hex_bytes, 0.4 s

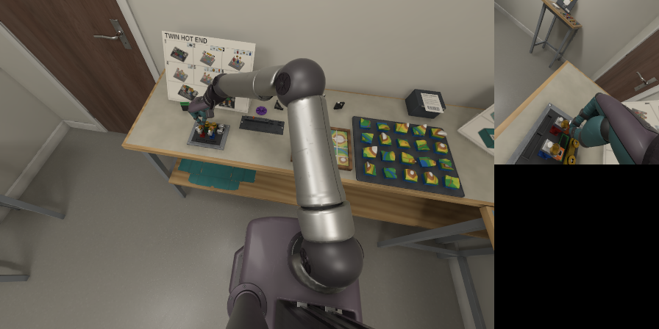R -198 696 572, -3 100 1, -98 -3 19, 0, tips 14 39 124, 19 48 125, 6 45 63, -10 43 56, -22 42 51. Base. Camera 790, 0 88 47, 100 0 0

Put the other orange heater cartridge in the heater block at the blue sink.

8027FD7EB800800800FFF7F37C881E7ED84381D8007F48398027F582680D7F182D800800800
